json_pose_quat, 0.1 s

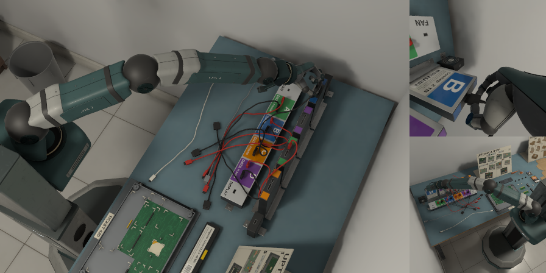R 592 -656 168, -6 -78 -63, 100 -4 -5, 9, tips 17 30 107, 19 62 109, 6 45 63. Base. Camera -228 -756 1431, 37 25 -89, 44 -90 -7
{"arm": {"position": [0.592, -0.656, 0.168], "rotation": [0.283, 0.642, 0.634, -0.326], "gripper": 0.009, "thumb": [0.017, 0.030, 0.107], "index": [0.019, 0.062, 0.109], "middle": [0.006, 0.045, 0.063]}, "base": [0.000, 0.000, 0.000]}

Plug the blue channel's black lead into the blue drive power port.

{"arm": {"position": [0.592, -0.656, 0.163], "rotation": [0.288, 0.647, 0.628, -0.322], "gripper": 0.000, "thumb": [0.020, 0.046, 0.099], "index": [0.021, 0.043, 0.097], "middle": [0.006, 0.044, 0.064]}}
